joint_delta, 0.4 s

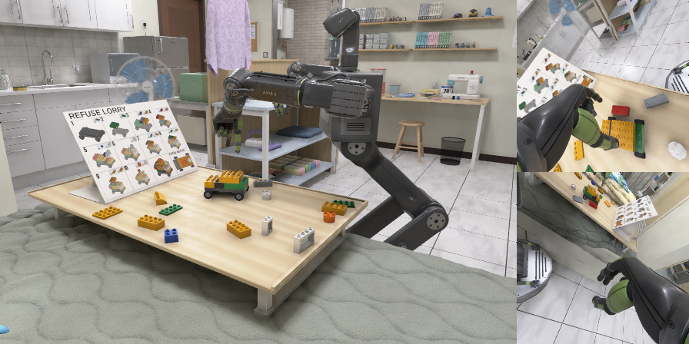R joints 79 122 -66 135 127 -66 -39, 234 -354 282, 0 0 -100, 64 77 0, 31, tips 15 24 125, 23 70 126, 6 70 125, -10 40 67, -22 39 60. L joints 108 73 -101 101 120 -67 -44, 440 300 268, 0 1 -100, -38 92 1, 56, tips 15 2 125, 15 -94 126, 6 -44 74, -10 -40 66, -21 -39 60. Torso joints 304. Base. Camera 359 1440 529, 0 -96 -29, -100 0 0

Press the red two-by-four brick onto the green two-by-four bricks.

R500500500500500500500501t500499500i500499500m500500500r500500500l500500500 L510511486581372582750499t500499500i500500500m500500500r500500500l500500500 B500500500
